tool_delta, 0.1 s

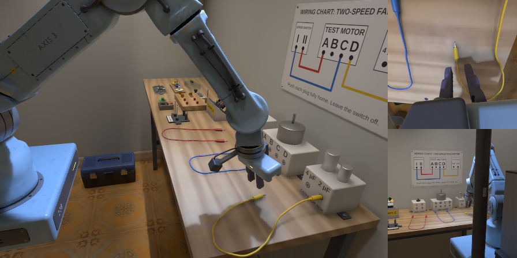R 163 368 492, 23 97 12, 49 0 -87, 21. Camera 439, 2 43 90, 100 -3 0

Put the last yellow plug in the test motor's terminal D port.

R502501512501500503500
